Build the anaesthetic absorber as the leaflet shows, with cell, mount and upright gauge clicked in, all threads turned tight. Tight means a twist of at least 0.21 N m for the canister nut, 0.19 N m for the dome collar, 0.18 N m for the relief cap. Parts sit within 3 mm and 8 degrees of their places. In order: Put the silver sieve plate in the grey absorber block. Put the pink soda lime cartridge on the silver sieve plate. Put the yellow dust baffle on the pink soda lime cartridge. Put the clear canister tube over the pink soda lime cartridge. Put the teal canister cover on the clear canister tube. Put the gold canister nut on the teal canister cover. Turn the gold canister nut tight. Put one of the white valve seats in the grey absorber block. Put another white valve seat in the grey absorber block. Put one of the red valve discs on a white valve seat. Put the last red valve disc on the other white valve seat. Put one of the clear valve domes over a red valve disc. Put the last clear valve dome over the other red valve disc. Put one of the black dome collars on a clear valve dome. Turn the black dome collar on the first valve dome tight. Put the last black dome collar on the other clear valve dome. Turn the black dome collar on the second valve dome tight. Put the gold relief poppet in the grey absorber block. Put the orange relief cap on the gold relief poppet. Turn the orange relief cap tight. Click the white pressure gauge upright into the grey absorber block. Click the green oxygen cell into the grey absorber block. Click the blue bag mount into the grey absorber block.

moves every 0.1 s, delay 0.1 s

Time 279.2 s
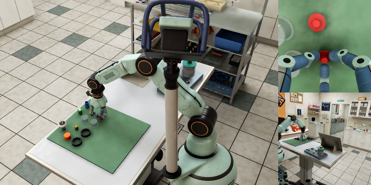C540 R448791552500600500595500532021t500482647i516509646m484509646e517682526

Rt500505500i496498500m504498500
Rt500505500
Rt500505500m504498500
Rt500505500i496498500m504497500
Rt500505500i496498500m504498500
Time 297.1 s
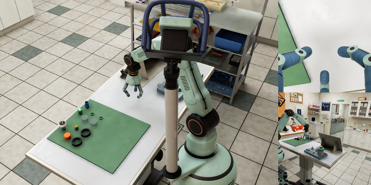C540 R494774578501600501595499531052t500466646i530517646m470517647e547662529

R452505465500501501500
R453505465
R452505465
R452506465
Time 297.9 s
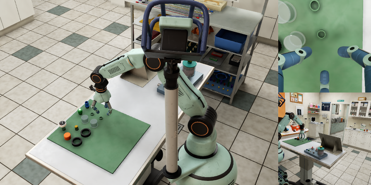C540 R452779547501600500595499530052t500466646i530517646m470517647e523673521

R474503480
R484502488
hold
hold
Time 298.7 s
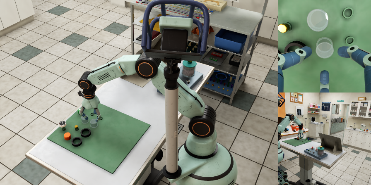C540 R440780538500600500595500530052t500466646i530517646m470517647e516679518

R500520501
R500520501
R500516500
R500511500
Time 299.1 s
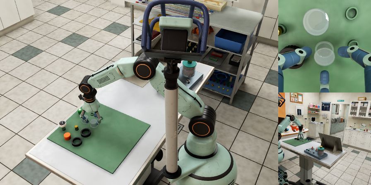C540 R440788538500600500595500530052t500466646i530517646m470517647e513682519

R500506500
hold
hold
hold
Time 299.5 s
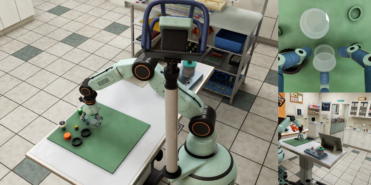C540 R440791538500600500595500530052t500466646i530517646m470517647e512683519

Rt500505500i497498500m504497500
hold
Rt500505500i497498501m505497500
Rt500505500i497498501m505498500
Rt500505500i496498500m505498500
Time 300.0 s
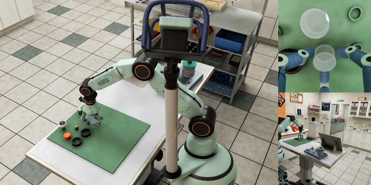C540 R440791538500600500595500530043t500472646i527516647m475514647e512683519

Rt500505500i495497500m505498500
Rt500499500i495497500m500499500
Rt500502499i498499499m503498499
Rt500507497i493496496m508494496
Rt500510497i491495496m512493495
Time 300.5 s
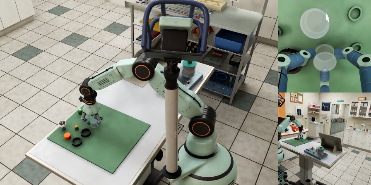C540 R440791538500600500595500530038t500474647i523514647m476514647e512683519

R501494500
R501483500
R507476503
R517476509
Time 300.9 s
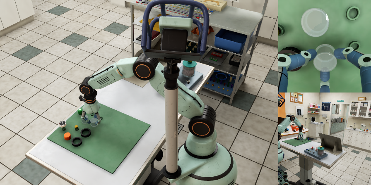C540 R440787538500600500595500530036t500476647i523513646m478514647e514681519

R530479518
R543483526
R552488530t500508497i490494496
R555492530
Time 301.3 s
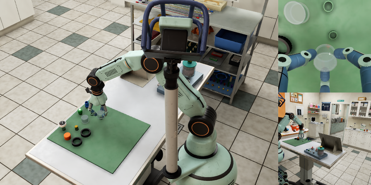C540 R452778545499600500595501530036t500476647i523513646m478514647e524672521

R554495531500499499500t500509497i489494496m512492495
R554496532t500510496i488493495m514491494
R554495532t500511496i487493495
R554495534
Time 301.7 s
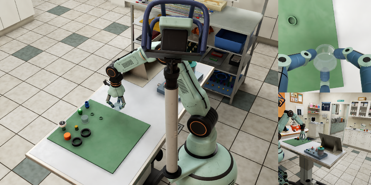C540 R476776559499600500595501531035t500476647i523513646m478513647e539664524

R553495535
R551495536
R550495538500499499500
R549495540
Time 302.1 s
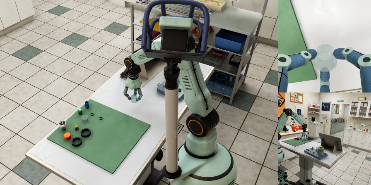C540 R499773574499600500595501531035t500476646i523513646m478513647e551659525

R548495541
R547495542
R545496543
R544495546
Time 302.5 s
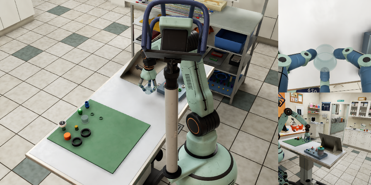C540 R520771591499600500595501532035t500476646i523513646m478513647e558659530

R543495547
R542496547
R543496548500499499500
R543495548
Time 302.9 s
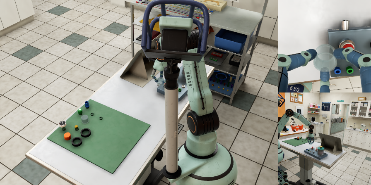C540 R539769611499600500595501532035t500476646i523513646m478513647e562663539

R540497546
R537501542
R529506533
R519511521
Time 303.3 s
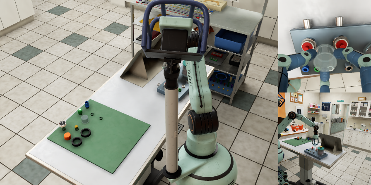C540 R557768631500600499594501533035t500476646i523513646m478513647e568670552

R509510510
R503505504t500509496i490494496m512492495
Rt500508497i492495497m510493496
hold
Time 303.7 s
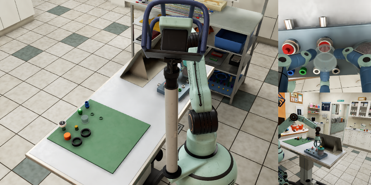C540 R562771637500600500594500533035t500476646i523513646m478513647e570675557

hold
R499502500
R499504499
R499505499
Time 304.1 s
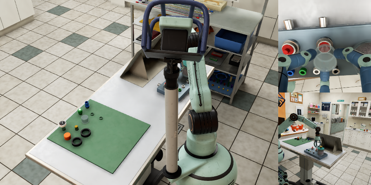C540 R562772637500600500594500533035t500476646i523513646m477513647e569675557

R499505500
R500505500
R500505500
R500505500
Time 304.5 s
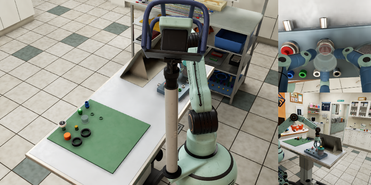C540 R562774636500600500594500533035t500476646i523513646m477513647e569675557

R500505500
R500505500
R500505500
R500505500
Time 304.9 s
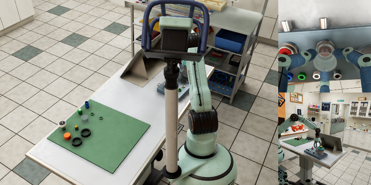C540 R562776636500600500594500533035t500476646i523513646m477513647e569676558

R500505500
R500505500
R500505500
R500505500
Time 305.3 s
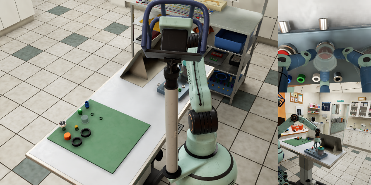C540 R562778636500600500594500533035t500476646i523513646m477513647e569677559

R500505500
R500505500
R500505500
R500504500
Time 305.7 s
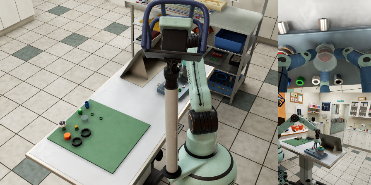C540 R562781636500600500594500533035t500476646i523513646m477513647e569678560

R500500500i491496497m511492496
Rt500510496i489495496m512491495
hold
hold
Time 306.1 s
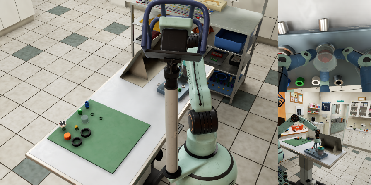C540 R562781636500600500594500533035t500476646i523514646m477513647e569678560

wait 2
Rt500509497i490494496m512492495
Rt500504499i495497499m506496498
R500500500500499501500t500499500i501500500m499500500
Rt500498500i502501500m498501500
R500499500t500496500i504502500m496502500
R500489500t500492500i507504500m494504500
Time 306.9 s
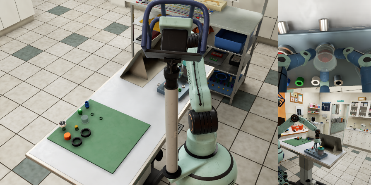C540 R562781636499600500594501534039t500474647i524514647m476514647e569678560

R499478500500501500500i505502500m495503500
R496475496
R490476491
R478482480
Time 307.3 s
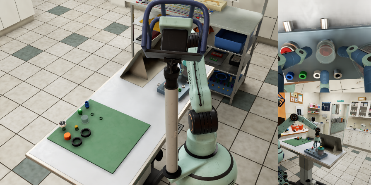C540 R561773636499600500594501533052t500466647i529517647m470517647e569675557

R467490470
R460497463
R457501460m501500500
R455503458500500500500
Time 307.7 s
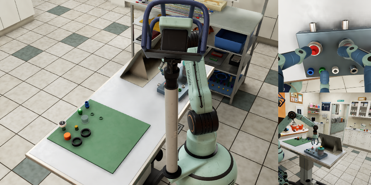C540 R548768624500600500594500533052t500466647i530517647m470517647e565668547

R454505458
R454505459
R453505460
R452505462
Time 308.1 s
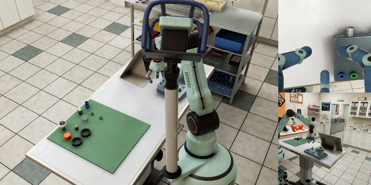C540 R528770606500600501594500533052t500466647i530517647m471517647e559663537

R451505464
R450505465
R449505466
R448505467
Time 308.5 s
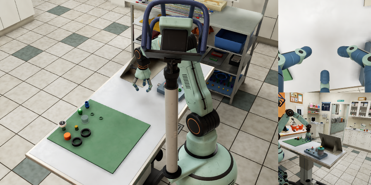C540 R507772590500600501594500533052t500466647i530517647m471517647e552662532

R448505468
R448505469
R447505470
R446505470
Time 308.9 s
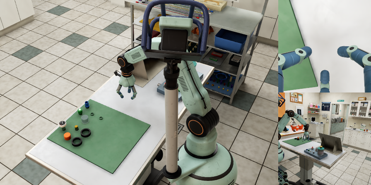C540 R485775576500600500594500533052t500466647i530517647m471517647e542665530

R446506471
R446506472
R445505473
R445505474
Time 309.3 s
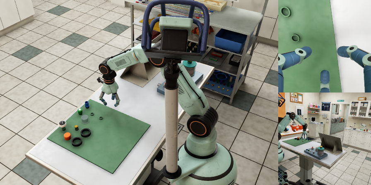C540 R461777563500600500594500533052t500466647i530517647m471517647e528672527

R445505474
R449505475
R453505477
R464504484
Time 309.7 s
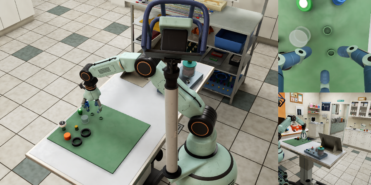C540 R437779551500600500594500533052t500466647i530517647m471517647e513684524

R475502489
R488501495
R496500498
hold
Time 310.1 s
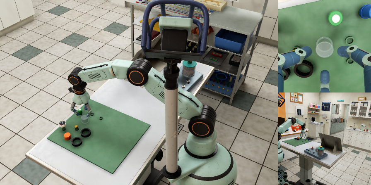C540 R426780546500600500594500533052t500466647i530517647m471517647e506693522

hold
R500508501501500500500
R500516501
R500520501
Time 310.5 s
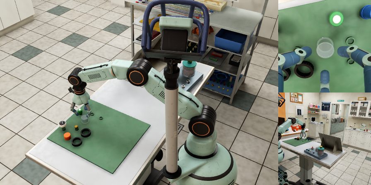C540 R426781546500600500594500533052t500466647i530517647m471517647e506693522

R500520501
R501517501
R501511500
R500506500
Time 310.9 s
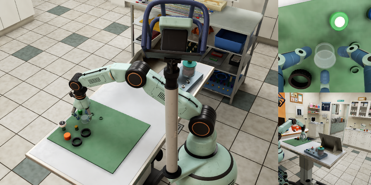C540 R426789546500600500594500533052t500466647i530517647m471517647e504696522

hold
hold
hold
Rt500505500i496498500m505497500
hold
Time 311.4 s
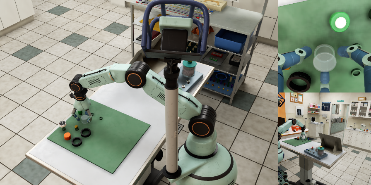C540 R426791546500600500594500533052t500466647i530517647m471517647e504697523

Rt500505500i496498500m505497500
Rt500505500i496498500m505497500
Rt500505500i496498500m505497500
Rt500505500i496498500m505496499
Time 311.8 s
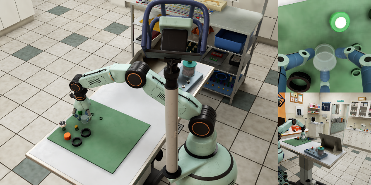C540 R426791546500600500594500533039t500473647i525514647m477514647e504696523

Rt500501500i499499500m502498499
Rt500505498i494496498m507495497
Rt500509496i489493495m513492494
Rt500512495i486492494m515491493
R500494500
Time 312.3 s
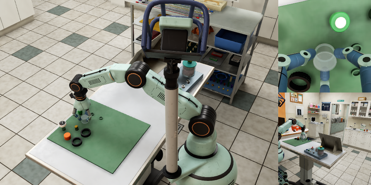C540 R426791546500600500594500533036t500474647i523513646m478513647e504696523

R500482500t500509496i488494495m512492494
R506473502t500507497i491495496m510493495
R517470506
R531473512m510494496
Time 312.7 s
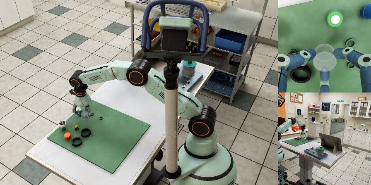C540 R428783547500600501594500533035t500474646i523513646m478513647e506693522

R545477517t500509497i490495496
R554484520
R557491521t500510497i489495496m512493495
R557495522t500511496i487494495m514492494
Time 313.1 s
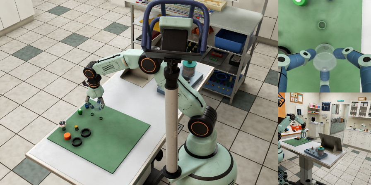C540 R448774554499600501594501533035t500474646i523513646m478513647e520677524

R558497522i487493495m515491494
R557499524499501499500
R556499526
R555499529m514491493
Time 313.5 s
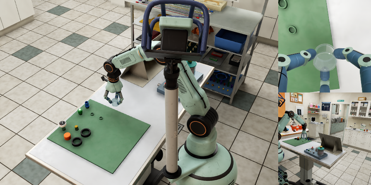C540 R473773565499600500595501532035t500475646i523513646m479513647e536666526

R554499531
R553499532
R551499533
R552499535
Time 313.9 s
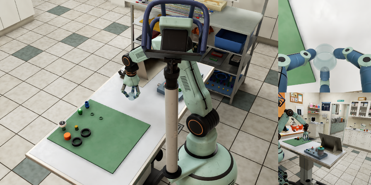C540 R496773578499600500595501532035t500475646i523513646m479513647e547662528

R550500536
R550500537
R550499538
R549499538
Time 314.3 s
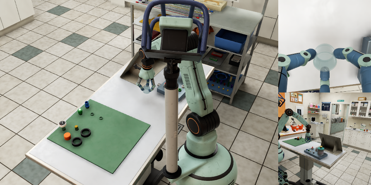C540 R518772594499600500595501532035t500475646i523513646m479513647e555661532

R549499539
R546499538
R542499536
R535500530500501499500
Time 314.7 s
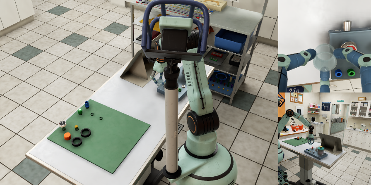C540 R539772610499600500595501532035t500475646i523513646m479513647e561663539

R526500523
R516500514
Rt500508498i490496497m510493496
R501500501
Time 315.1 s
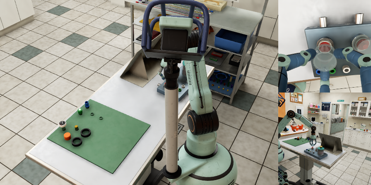C540 R549772619500600499595500531035t500475646i523513646m479513647e565666545

Rt500508497
hold
R500501500
R500503499
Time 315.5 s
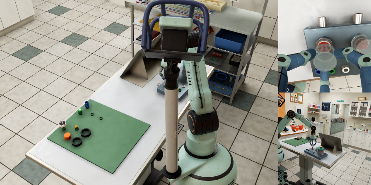C540 R549772619500600500595500531036t500475647i523514646m478513647e565666545

R500505499
R499506499
R499506500
R500506500
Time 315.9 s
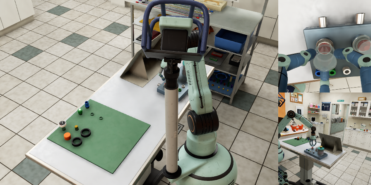C540 R549774618500600500595500531036t500475646i523514646m478513647e565666545

R500506500
R500505500
R500505500
R500506500
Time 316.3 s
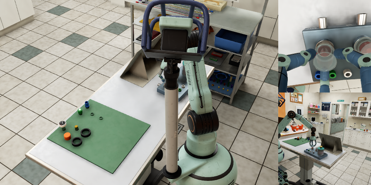C540 R549776618500600500595500531035t500475646i523514646m478513647e564667546

R500506500
R500506500i491494496m511494495
R500506500
R500505500
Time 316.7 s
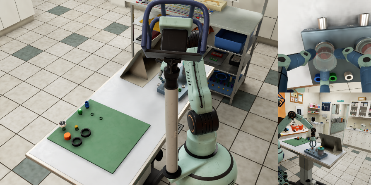C540 R549779618500600500595500531035t500475646i523513646m478513647e564668548

R500505500
R500506500
R500505500
R500500500t500509497i489495496m512492495
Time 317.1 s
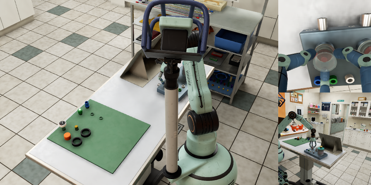C540 R549781618500600500595500531035t500475646i523513646m479513647e564669549

Ri488495496
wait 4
Rt500508497i490495496m511493495
R500500500500499500500t500503499i496498499m505497499
Rt500499500i501500500m499500500
R500498500t500497500i502501500m498501500
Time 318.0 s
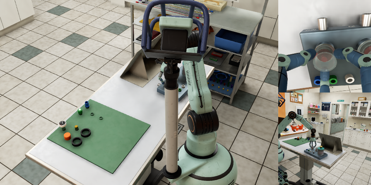C540 R549781618500600500595500532036t500474646i523513646m478513647e564669548

R500489500t500495500i504502500m496502500
R500479499500501500500t500486500i513508500m487508499
R496474496t500486500i512507500m487508499
R490476491t500491500i508505500m490505500
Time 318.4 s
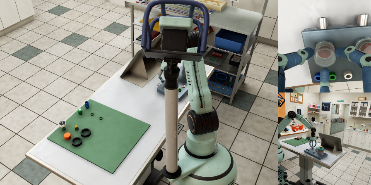C540 R549776618500600500595500531048t500467647i528516646m473516647e564667546

R478483481m496502500
R468491472500497500500
R468497471500484500500
R472500474500471500500
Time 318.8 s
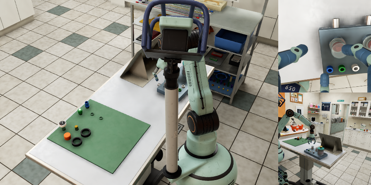C540 R540769611500600500594500533068t500458647i536521646m464521647e563662539

R468503472499467500500
R461506466499470500500
R456506462499473501500
R454506459500473501500
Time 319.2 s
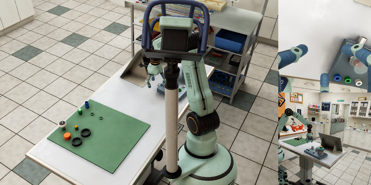C540 R525770598501600500572499570068t500458647i536521646m464521647e559660532

R454506459500474501500
R454506460499474500500
R453507459499474500500
R454507460499474501500
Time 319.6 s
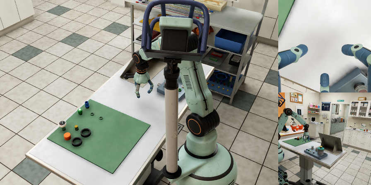C540 R505772580501600501538499592068t500458647i536521646m464521647e553659527

R455507460499474501500
R454506459499474501500
R454506460499474501500
R454507460499474500500
